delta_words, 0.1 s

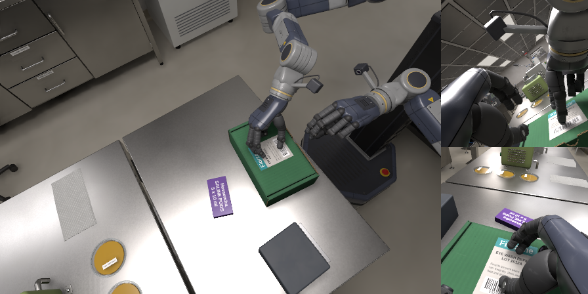R 67 627 305, 14 84 -52, -92 -9 -39, 41, tips 14 19 125, 24 74 125, 6 74 125, -10 41 66, -21 40 59. L 174 564 311, -69 63 -35, 57 78 26, 29, tips 15 -25 124, 24 -69 125, 6 -69 125, -10 -40 66, -21 -39 60. Base. Camera 1617, -10 89 45, 99 11 0

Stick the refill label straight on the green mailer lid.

R down 7 away 1 tipaway 0 close 1t500500500i500500500m500501500r500500500l499500500 L right 0 open 1t500500500i500500500m500500500r500500500l500500500 B500500500
